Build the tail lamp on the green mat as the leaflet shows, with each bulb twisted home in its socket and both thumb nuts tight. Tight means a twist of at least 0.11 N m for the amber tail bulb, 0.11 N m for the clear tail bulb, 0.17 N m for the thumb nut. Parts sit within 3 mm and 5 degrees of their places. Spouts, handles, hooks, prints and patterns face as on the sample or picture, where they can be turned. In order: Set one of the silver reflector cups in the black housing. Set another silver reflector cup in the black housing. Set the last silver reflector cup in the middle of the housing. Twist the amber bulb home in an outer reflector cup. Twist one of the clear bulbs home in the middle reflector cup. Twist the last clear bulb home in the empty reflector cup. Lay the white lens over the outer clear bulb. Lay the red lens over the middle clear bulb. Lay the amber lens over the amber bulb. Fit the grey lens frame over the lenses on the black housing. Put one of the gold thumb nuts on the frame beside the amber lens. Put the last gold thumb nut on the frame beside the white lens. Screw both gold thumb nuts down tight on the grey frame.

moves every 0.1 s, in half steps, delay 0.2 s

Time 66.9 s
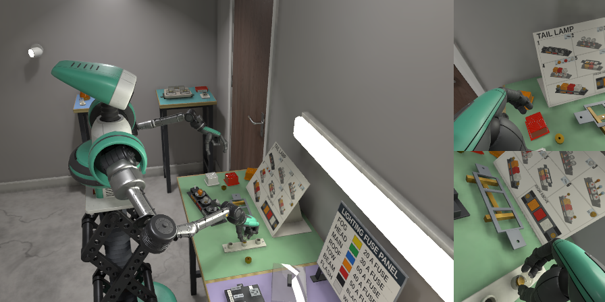C528 R521774569499600497569503572017t515530624i523562625m506561625r490540564l479539557e450705493 L490739692517589457406502467068t515495624i524411626m506411626r490460566l479461560e377715709

R489446517500486500500l501501498 L482598505
R477446535500474500500r500500497l500500498 L493586502
R465460554499466502500 L500552500
R457478568499464502500t503526490i497485495r500501497l500500498 L500518500
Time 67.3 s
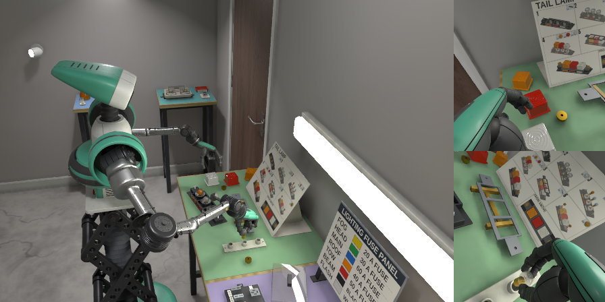C528 R520765571499600498564502577016t515531624i524562625m506561625r490540561l479540555e450702491 L485760694517589458406502467068t515495624i524411626m506411626r490460566l479461560e369719706

R451492573500462500500
R451496575500462500500
R451498575500464500500t502525490i498486495m500487494r499501498l500501499
R451500573502464501500t502524491
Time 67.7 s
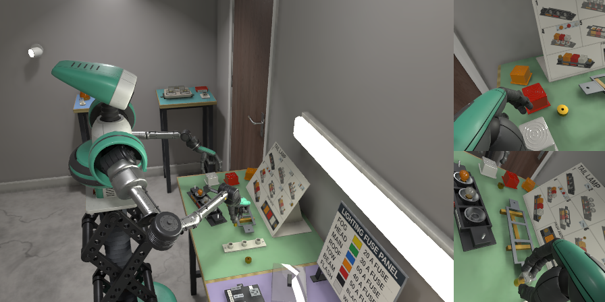C528 R510761587499600497539503592016t515531624i523562625m506561625r491541558l479540552e455706497 L485764694517589458406502467068t515495624i524411626m506411626r490460566l479461560e368721704

R451500573502464501500t502523492m500488495r499501499l500501499
R451500573499462502500i498487496r500502499l500501499
R451500573499462502500t502522492
R451500573500464500500i498488496m500489495e525514555
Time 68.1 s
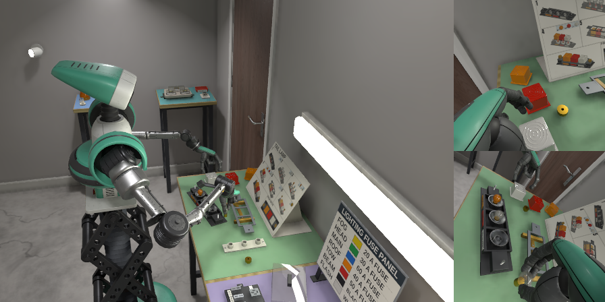C528 R501761601499600497516503599016t515531624i524562625m506561625r490542556l478541551e458710504 L485764694517589458406502467068t515495624i524411626m506411626r490460566l479461560e368721704

R451504573500464500500t502521493i498489496e525514557
R454510570502464501500t502520493
R465530554502468501500m499490496
R479542535500474500500i498490497
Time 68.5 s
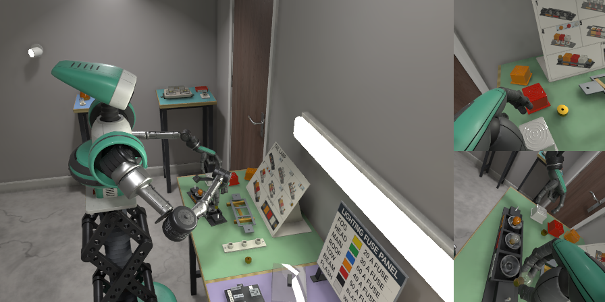C528 R489762619499600497485503599016t515530624i524561625m507561625r490543556l478542551e465714520 L485764694517589458406502467068t515495624i524411626m506411626r490460566l479461560e368721704

R489532516500484500500
R495512503i498489496
hold
hold
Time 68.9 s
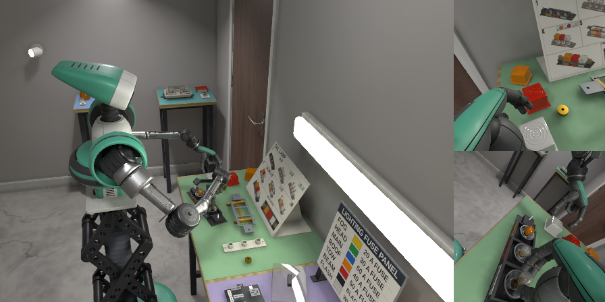C528 R486768624499600497473503596016t515530624i524561626m506561625r490543556l478542551e465717525 L485764694517589458406502467068t515495624i524411626m506411626r490460566l479461560e368721704

R502510501502500501500 L500518500
R502520501t503521493m499489495 L500536500
R500524500501502502500 L501546498
R500522500 L501542498
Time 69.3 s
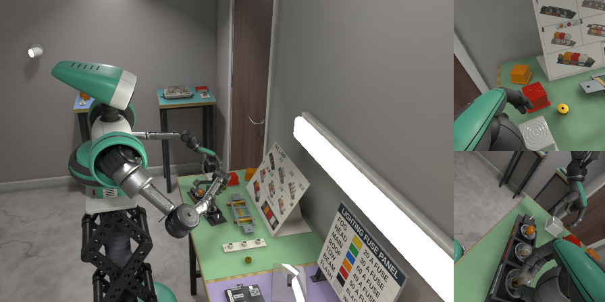C528 R486770623499600498473502596016t515530624i524561625m506561625r490543556l478542551e464718525 L485768694516589458406502467068t515495624i524411626m506411626r490460566l479461560e369722703

R500514500502500501500 L501526498
R500504500502506499500t503522493
R501502498500538500500t503523492i497488496
R499504498498572499500
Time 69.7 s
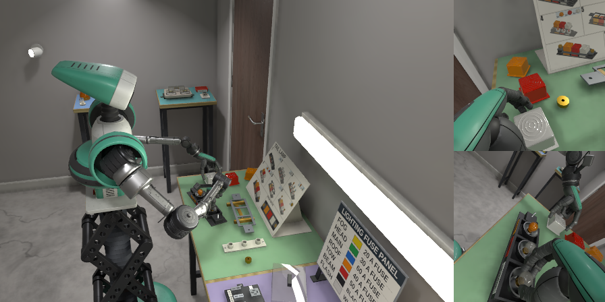C528 R486773623498600499474500596016t515530624i524561625m505561625r490543556l478542551e463719526 L485774693517589458406502467068t515495624i524411626m506411626r490460566l479461560e369724702

R499504498500592500500
R499504498500596500500
R499504498500596500500 L500500500
R500506500501596498500
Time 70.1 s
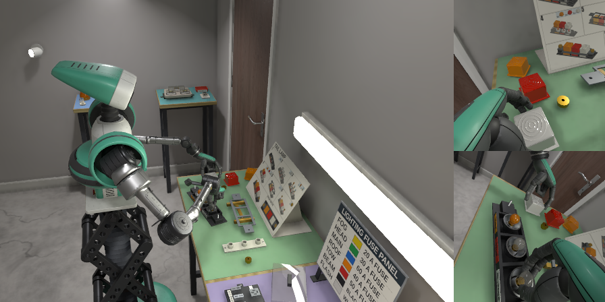C528 R486773623499600499524501597016t515531624i524562626m505561625r490543556l478542551e459721520 L485774694517589458406502467068t515495624i524411626m506411626r490460566l479461560e369724702

R501506498501598498500
R499506498498598499500
R501506498498598499500
R501506498498598499500
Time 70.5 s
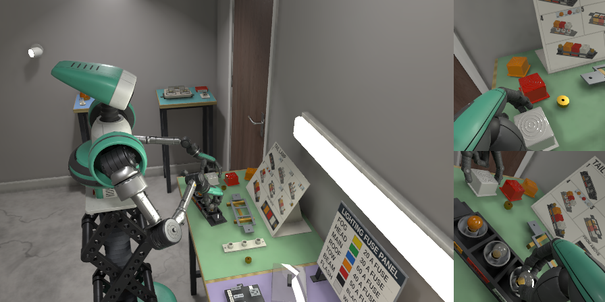C528 R486773623500600499585501552016t515531624i524561626m505561625r490543556l478542551e446734528 L485774693517589458406502467068t515495624i524411626m506411626r490460566l479461560e369724702

R499508498498598499500e464526592
R499508498498592499500e471514590
R499506496498560499500t508522493m500488495
Rt512521493m500487495
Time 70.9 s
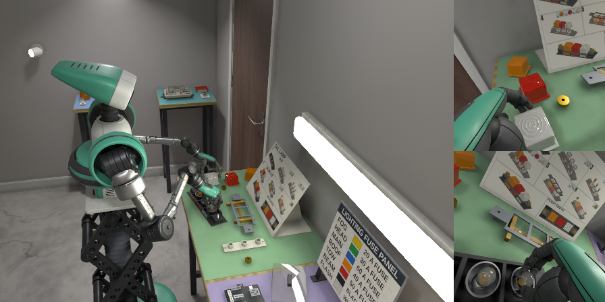C528 R486773624500600499599499488015t508531623i524560625m506563625r490543556l478542551e439739546 L485774694517589458406502467068t515495624i524411626m506411626r490460566l479461560e369724702

hold
Rt515520494i498491497
Rt512515496i498493497m499490496 Lt500497500i500502500m500503500
R500504494t504505499i499498499m500496499 L500500500t500492500i500508500m500508500
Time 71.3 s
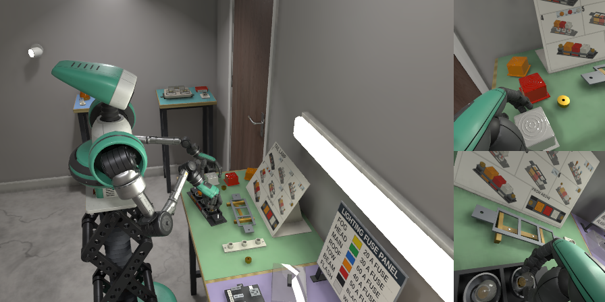C528 R486773624501600499598499478015t507532623i524559625m507563626r490543556l478542551e438740549 L485774694517589458406502467068t515495624i524411626m506411626r490460566l479461560e369723701

R500502494t499500500i500501500m500501500 Lt500498500i500502500m500504500
Rt500499500i500501500m500501500 L500500500t500494500i500502500m500503500r500500499l500500499
Rt500498500i500502500m500502500 Lt500499500i500502500m500502500r499500500l500499500
Rt500498500i499502500m500502500 Lt500496500i500504500m500505500
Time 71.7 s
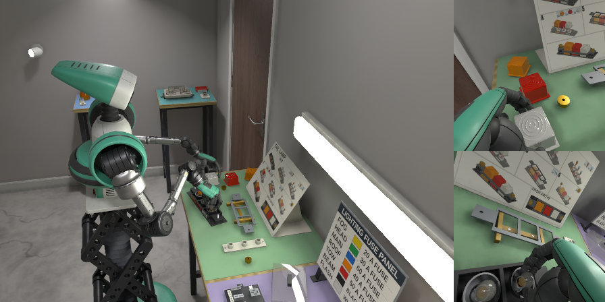C528 R486773624501600498598499478017t507530623i525560625m507564626r490543556l478542551e438740549 L485774694517589458406502467059t515490624i524416626m506417626r490460566l479461560e369724701

R499496496t502494500i500507500m500505500r500499501l500499501 Lt500501500i500505500m500505500
R501476498t505490501i500513500m500510500r500499502 Li500505500m500501500
R506458495502500501500t506486501i499518500m500514500r500498506l500499504 L500496500t500493500i500502500m500503499r500500499l500500499
R533458474512492502500t505489500i499513500r500499504 L500476500t501484498i499504499m500505498r501500497l500500497
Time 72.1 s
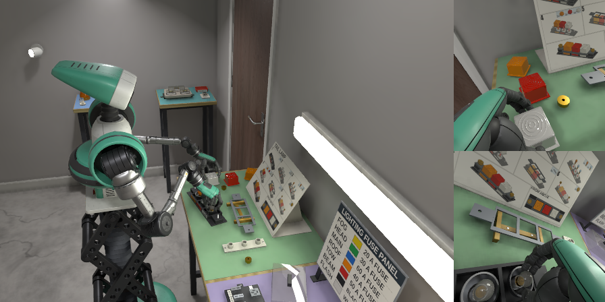C528 R486772623500600498597499477031t509524624i525569625m507570626r490543557l478541551e438739549 L485774694517589458406502467054t515490624i524421626m506420626r490460566l479460560e369724701

R562470447523482501500t503493500i499506500r500499506l501499506 L501452498t502479497i499506499m500509498
R581486430529476500500i500501500r500499505 L502428488500498500500i499508499r500500497l501499497
R587498426531476501500t501499500r500498503l501499504e506482389 L502416471500496500500t501481497i499511499m500512498r500500497
R589506424532476499500r500500502e504474395 L502430444500496500500r500500497l501499498
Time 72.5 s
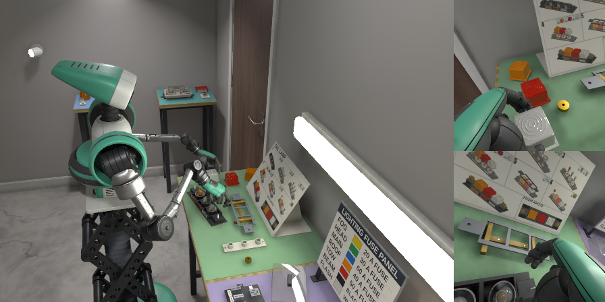C528 R494766617499600509599502486053t514513624i523581625m507581626r490541563l478540557e439739542 L485768694517589458406502467050t515486624i523420625m506420625r490460563l478460557e369722703

R591510427532476499500r500500501e504468403 L502454417500496500500r500500497l500500498
R589514426532476499500 L502478401500496500500
R588516428532476499500 L504490397500496500500i500509499r500499497l500500498
R575528439529480500500 L504496397498496499500
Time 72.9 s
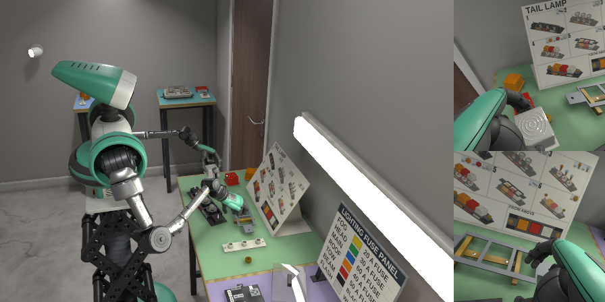C528 R513767602495595530600504504053t515513624i524581625m507581626r490540566l479539560e440734520 L485755680518589459407502463050t515486624i523421625m507421625r490460560l479459554e369722703

R557538454523484499500 L504498397498496499500l500499498
R531530474515492498500 L504500397500496500500r499499499
L504500397500496500500
R501502498500500500500 L504500397500496500500
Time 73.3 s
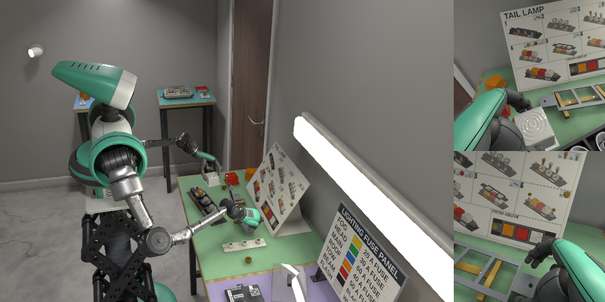C528 R526773591490588546598502518053t515513624i524581625m507581626r490540566l479539560e443728510 L486754658520589459408502460050t515486624i524421625m507421626r490459557l478459552e372730695

L504502397500496500500t501481497r500499499l500500499
L504510397500496500500
L503520405500496500500
L501542434
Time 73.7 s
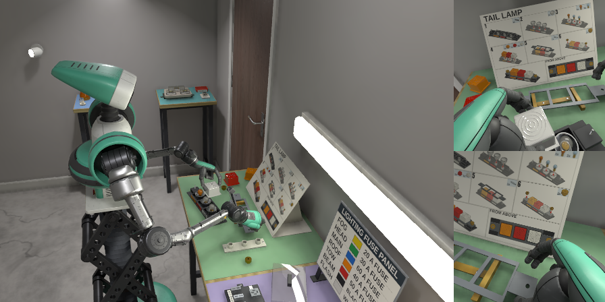C528 R527774591490588547598502519053t515513624i524581625m507581626r490540566l479539560e443727509 L487755634522589459410502457050t515486624i524421625m507421626r490458556l478458551e380739678

L500556466
L499542489
L499516498498500499500
hold
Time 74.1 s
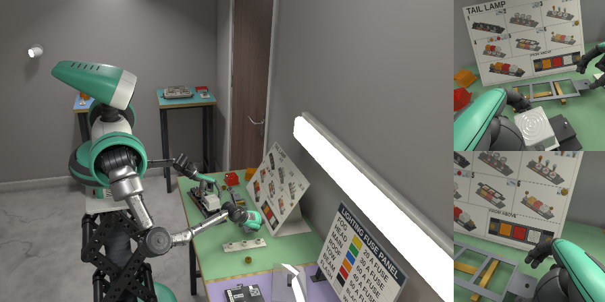C528 R527774590490588547598502519053t515513624i524581625m507581626r490540566l479539560e443727509 L487763624522589460410502456050t515486624i524421625m507421626r490458556l478458551e380742672

hold
L499506502502498501500
L499514504
L499516502502498501500
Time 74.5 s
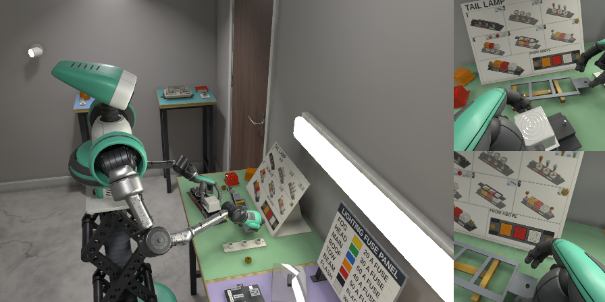C528 R527774591490588547598502519053t515513624i524581625m507581626r490540566l479539560e443727509 L487764624522589459410502456050t515486624i524421625m507421626r490458556l478458551e379742672

L499516502
L500516500
L500516500
L500510500
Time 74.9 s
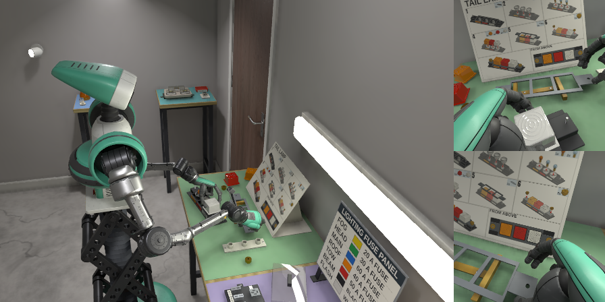C528 R527774591490588547598502519053t515513624i524581625m507581626r490540566l479539560e443727509 L487768625522589461411503455050t515486624i524421625m507421626r490458556l478458551e379742671

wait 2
Lt500491499i499504500m499505499
L500500500t499500500i499500500m500501500
Lt500501500i500499500m500499500
L500500500t500501500i500498500m500498500
Lt500501500i500498500m500498500
L500496500t500502500i500497500m500497500
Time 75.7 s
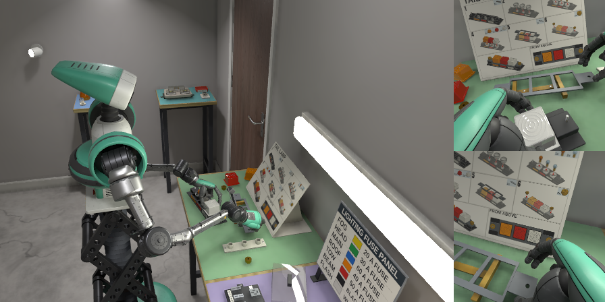C528 R527774591490588547598502519053t515513624i524581625m507581626r490540566l479539560e443727509 L487769625523589461411503455054t515489624i524420626m507420626r490458556l478458551e378742671

L500478500t500507500i500493500m500492500r500500503l500501503
L501456504t500506500m500493500r500501504
L508444523r500503505l501502506e518492522
L517444549500502500500t500501500r500501505
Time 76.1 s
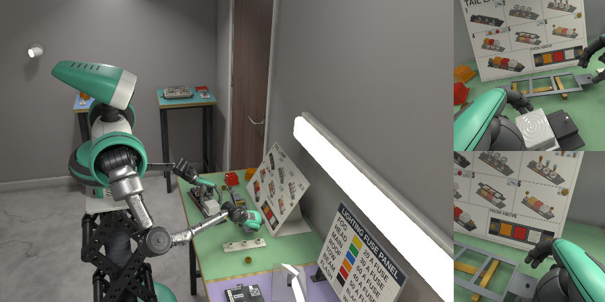C528 R527774591489588547598502519053t515513624i524581625m507581626r490540566l479539560e443727509 L487765625523589461411503455066t515494624i524413626m507412626r490458559l478459553e379742671

L527460579500504500500r500500504l500500503
R499500502 L533480600500506500500r500499503l500500502
L536496609500506500500r500500502
L536502611500504500500r500500502l501500501
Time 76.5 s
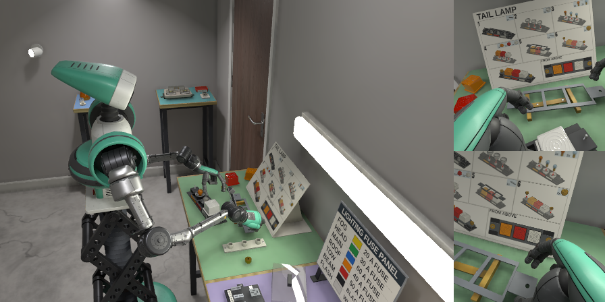C528 R527774591490588547598502519053t515513624i524581625m507581626r490540566l479539560e443727509 L492757640522589460410503457068t515495624i524412626m507411626r490459564l478460558e383738680

L536502609498504499500l501500501
L535502608498504499500
L536504609500504500500
L536504609500504500500
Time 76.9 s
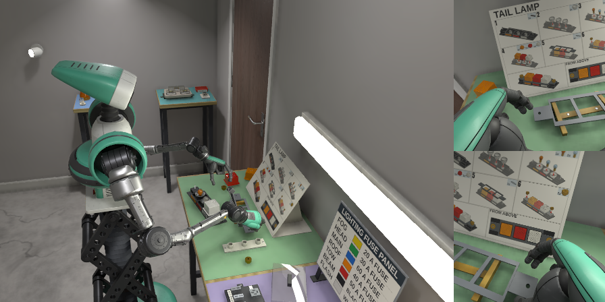C528 R527774591490588547598502519053t515513624i524581625m507581626r490540566l479539560e443727509 L499757660520589459408502460068t515495624i524412626m507411626r490460566l479461559e385734688

L536506609500504500500
L534510604500504500500
L528522588500504500500
L520532565500504500500
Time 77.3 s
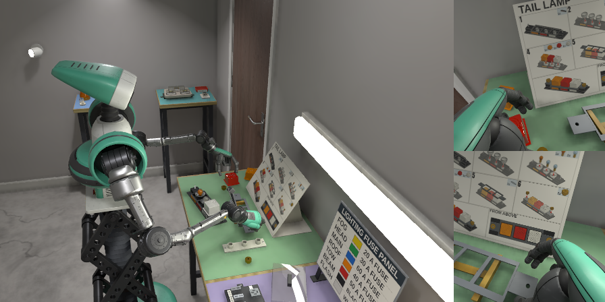C528 R527774591490588547598502519053t515513624i524581625m507581626r490540566l479539560e443727509 L508759686518589458407501463068t515495624i524412626m507411626r490459566l479461559e391726697

L511526534
hold
hold
hold
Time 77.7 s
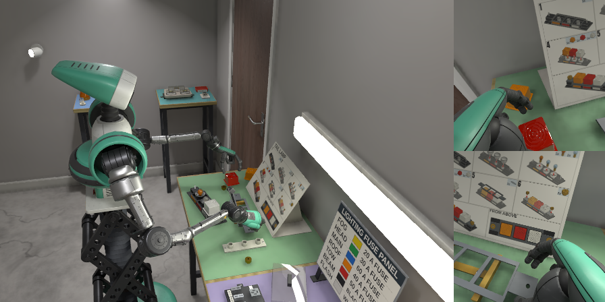C528 R527774591489588547598502519053t515513624i524581625m507581626r490540566l479539560e443727509 L511764695517589458406501465068t515495624i524412626m507411626r490459566l479461559e395725698

L500518500
L500538500
L499548498
L501542498
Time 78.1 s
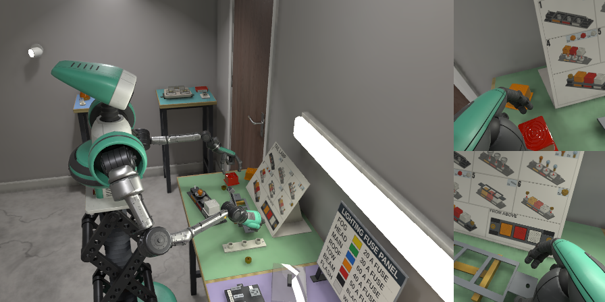C528 R527774591490588547598502519053t515513624i524581625m507581626r490540566l479539560e443727509 L511768694517589458406501465068t515495624i524412626m507411626r490459566l479461559e395726697

L501526498
L498510499
hold
hold
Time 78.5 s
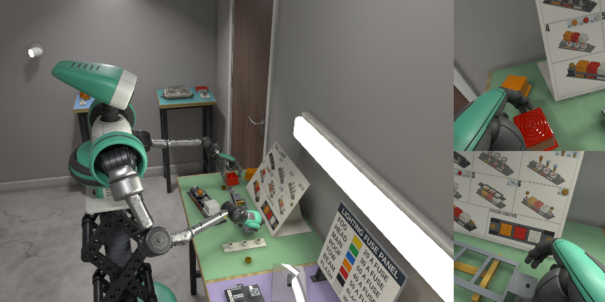C528 R527774591490588547598502519053t515513624i524581625m507581626r490540566l479539560e443727509 L511774694517589458406501465068t515495624i524412626m507411626r490459566l479461559e396727695

Lt500497500i500502500m500503500
Lt500491500i500508500m500508500
Lt500498500i499500500m500501500
Lt500493500i500502500m499503499r500500499
Lt500499500i500502500m500503500r500501500
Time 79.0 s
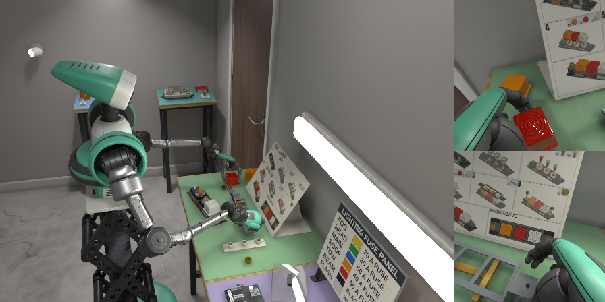C528 R527774591490588547598502519053t515513624i524581625m507581626r490540566l479539560e443727509 L511774694517589458406501465058t515490624i524417626m507416626r490459566l479461559e395727695

Lt500496500i500504500m500505500
Lt500496500i500505500m500505500r500500501
Li500505500m500500499
Li500502500m500502500
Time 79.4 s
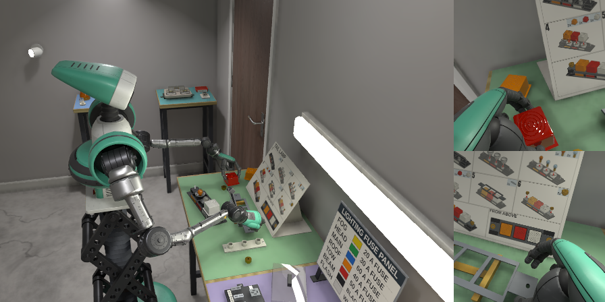C528 R527774591490588547598502519053t515513624i524581625m507581626r490540566l479539560e443727509 L511774694517589458406501465054t515488624i524418626m507418626r490460566l479461559e395727695

Lt501488499i500504499m500506499r500500497l500500498
Lt501481497i499508499m500510498
Lr500500497l501500497
L500494500t501481497i499510499m499511498r500500497
L500472500r500500497l501500498
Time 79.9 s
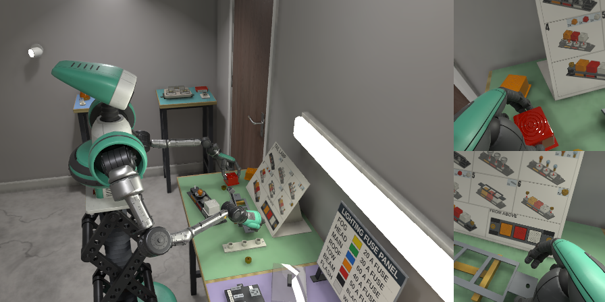C528 R527774591490588547598502519053t515513624i524581625m507581626r490540566l479539560e443727509 L511774694517589458406501465051t515486624i524420625m507420625r490460564l479461558e395727695

L497448495500498500500r500500497l500500498
L481438465501496498500t501481497r500500497l500500498
L462444432500496500500
L449460412500496500500r500499497l500499498
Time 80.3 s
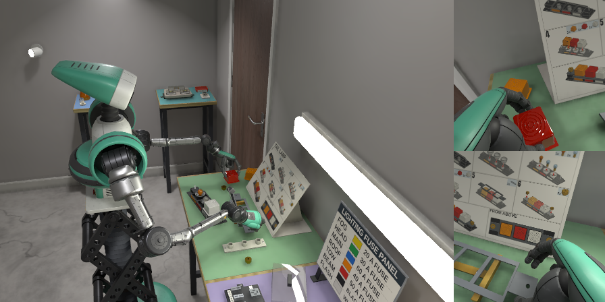C528 R527774591489588547598502519053t515513624i524581625m507581626r490540566l479539560e443727509 L511768694517589458407501465050t515486624i523420625m506420625r490460561l479461555e395726696

L446476402500496500500
L443488397500496500500
L445490398498496501500m500510498r499499499l500499499
L445490398498496501500
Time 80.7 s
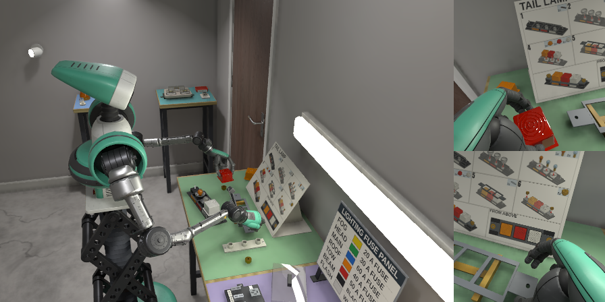C528 R527774591489588547598502519053t515513624i524581625m507581626r490540566l479539560e443727509 L499759675520589459408502461050t515486624i523420625m506420625r490459557l479460552e382730694

L444492400500496500500
L444494400500496500500r500499499l500499499
L446502402499496502500
L458526425e472516467
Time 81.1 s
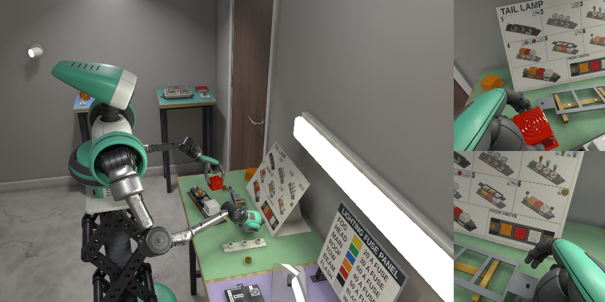C528 R527774591489588547598502519053t515513624i524581625m507581626r490540566l479539560e443727509 L488758653521589460409502458050t515486624i523420625m506420625r490459557l478459552e374735687

L473544450500498500500e476510476
L488536478e483506487
hold
hold
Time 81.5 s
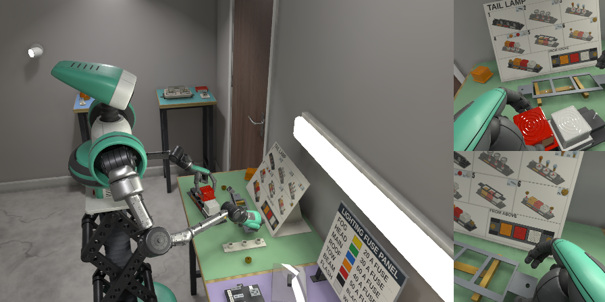C528 R527774591490588547598502519053t515513624i524581625m507581626r490540566l479539560e443727509 L480762640522589460410502456050t515486624i523420625m506420625r490458556l478458551e369738682

hold
hold
hold
L500506500500502500500
L500514500498504499500
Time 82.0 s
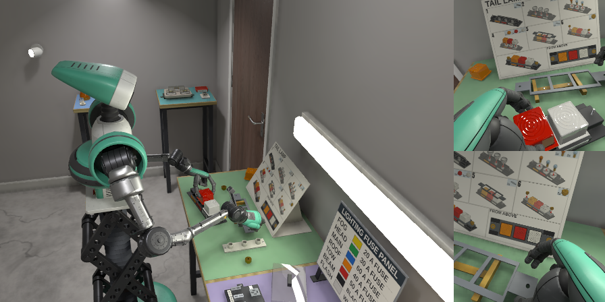C528 R527774591490588547598502519053t515513624i524581625m507581626r490540566l479539560e443727509 L480764639522589460410502456050t515486624i523420625m506420625r490458556l478458551e369738681

L500518500498504501500
L502516501500504500500
L502516501
L500516500
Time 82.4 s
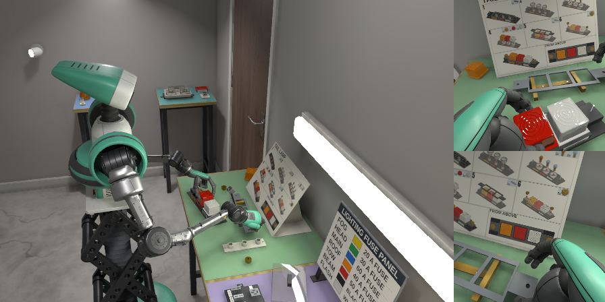C528 R527774591490588547598502519053t515513624i524581625m507581626r490540566l479539560e443727509 L480767639521589458409501458050t515486624i523420625m506420625r490458556l478458551e368738681

hold
L498508499499500502500
L500508500
hold
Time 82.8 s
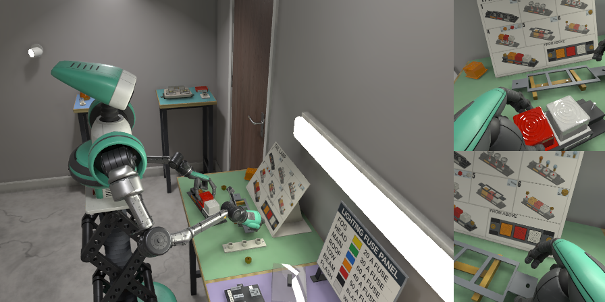C528 R527774591490588547598502519053t515513624i524581625m507581626r490540566l479539560e443727509 L480769639521588459409503458050t515486624i524421625m506421625r490458556l478458551e368738681

L500506500
L498498499
L498488499
L500478500
L502474501
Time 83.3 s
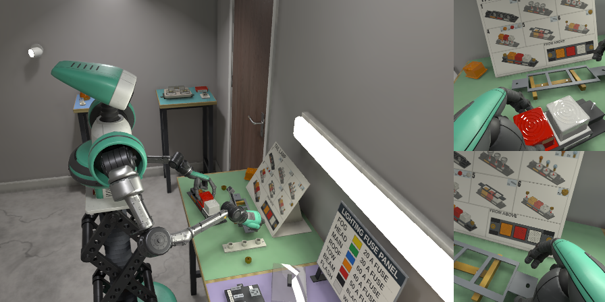C528 R527774591490588547598502519053t515513624i524581625m507581626r490540566l479539560e443727509 L480768639521589459409502458050t515486624i523421625m506420625r490458556l478458551e368738681

L500484500
hold
hold
L500498500
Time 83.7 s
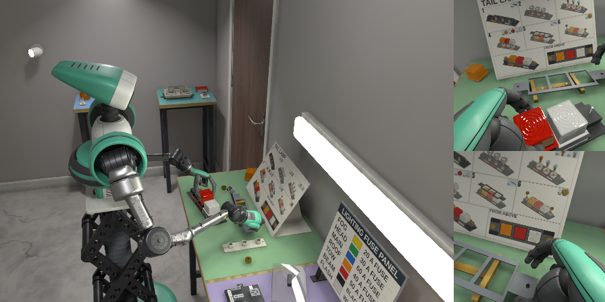C528 R527774591490588547598502519053t515513624i524581625m507581626r490540566l479539560e443727509 L480764639520589458409502458050t515486624i523421625m506420625r490458556l478458551e369737682

L500500500
L500510500
L498520499
L498516499
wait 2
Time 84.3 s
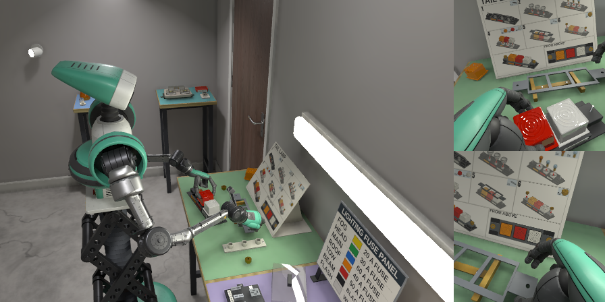C528 R527774591490588547598502519053t515513624i524581625m507581626r490540566l479539560e443727509 L480767639520589458409502459050t515486624i523421625m506420625r490458556l478458551e369738682

Lt500480497m500510498r500499500
L500500500
L500506500
L500514500502502501500
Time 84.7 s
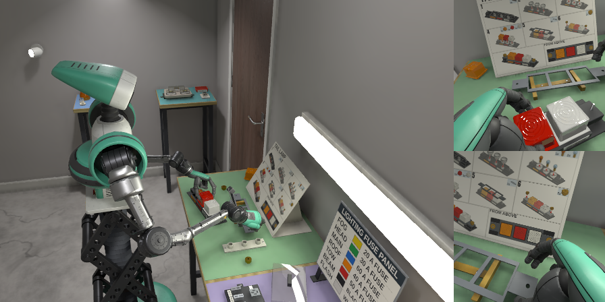C528 R527774591490588547598502519053t515513624i524581625m507581626r490540566l479539560e443727509 L480767639520589458409502458050t514486624i523421625m506420625r490457556l478458551e368738681

hold
hold
L499504502
hold
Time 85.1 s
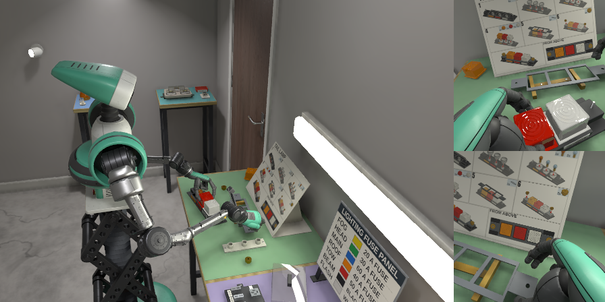C528 R527774591490588547598502519053t515513624i524581625m507581626r490540566l479539560e443727509 L480769639520589459409502459050t515486624i523421625m506421625r490457556l478458551e368738681

Lt500485498i500507499m500507499
Lt500495500i500502500m500502500
L500498500t500501500i500499500m500499500
Lt500501500i500499500m500499500
Lt500501500i500498500m500498500
Lt500502500i500498500m500498500
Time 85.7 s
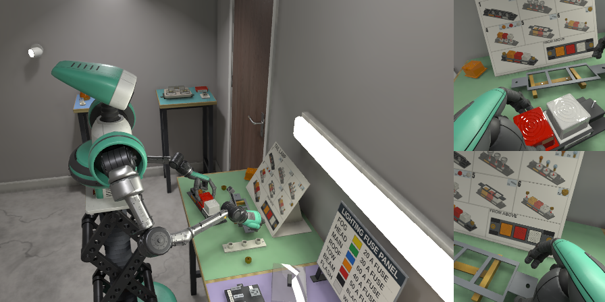C528 R527774591490588547598502519053t515513624i524581625m507581626r490540566l479539560e443727509 L480769639520589459409502459054t515488625i523419625m506419625r490457556l478458551e368738681

L500496500t500506500i500495500m500495500r500501501l500501501
L500480500t500507500i500493500m500493500r500503503l500500503
L501462502500498500500t500505500i500495500r500502506l500501504
L512446514498494499500r500500505l501502506
L525444528496488499500r500500503
